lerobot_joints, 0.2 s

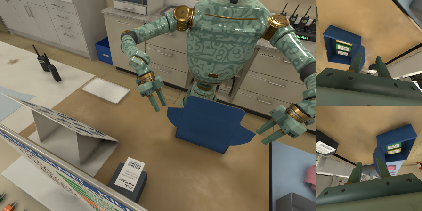R joints 59 62 -50 101 110 -71 -18, 545 -273 200, 39 52 -76, -88 45 -15, 42. L joints 78 28 -58 69 111 -96 -25, 628 138 205, 17 -45 -88, 98 6 16, 41. Torso joints 333. Base. Camera 1043 -217 717, -69 -9 -72, -17 98 4
{"right_j1.pos": 59.2, "right_j2.pos": 62.5, "right_j3.pos": -50.5, "right_j4.pos": 101.2, "right_j5.pos": 110.2, "right_j6.pos": -70.9, "right_j7.pos": -18.2, "right_grip.pos": 39, "left_j1.pos": 77.6, "left_j2.pos": 27.6, "left_j3.pos": -57.8, "left_j4.pos": 69.0, "left_j5.pos": 110.6, "left_j6.pos": -96.3, "left_j7.pos": -25.3, "left_grip.pos": 37, "t1.pos": 333.2, "forward.pos": 0.0, "left.pos": 0.0, "turn_left.pos": 0.0}

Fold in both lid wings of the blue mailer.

{"right_j1.pos": 59.8, "right_j2.pos": 58.9, "right_j3.pos": -51.8, "right_j4.pos": 100.7, "right_j5.pos": 108.4, "right_j6.pos": -71.5, "right_j7.pos": -17.1, "right_grip.pos": 24, "left_j1.pos": 76.8, "left_j2.pos": 25.4, "left_j3.pos": -58.9, "left_j4.pos": 69.9, "left_j5.pos": 108.7, "left_j6.pos": -95.3, "left_j7.pos": -24.6, "left_grip.pos": 34, "t1.pos": 333.2, "forward.pos": -0.1, "left.pos": 0.1, "turn_left.pos": 0.0}
